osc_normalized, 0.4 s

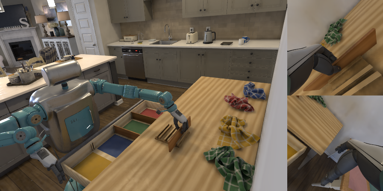R 441 -350 984, 0 0 -100, 100 0 0, 96, tips 15 -12 123, 21 106 124, 4 106 125. L 770 268 923, 0 0 -100, -100 1 0, 3, tips 15 -37 124, 21 -55 125, 4 -55 126. Base. Camera 1173 -565 1616, -56 71 -43, 81 57 -11

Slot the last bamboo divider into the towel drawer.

[0.000, 0.000, 0.000, 0.000, 0.000, 0.000, -1.00, 0.000, 0.000, 0.000, 0.000, 0.000, 0.000, 0.000, 0.000, 0.000, 0.000, -0.001, 0.039, 0.000, 0.000, 0.000, 1.00, 0.006, 0.003, 0.002, 0.000, 0.000, 0.000, 0.003, 0.008, -0.002, 0.000, 0.000, 0.000]
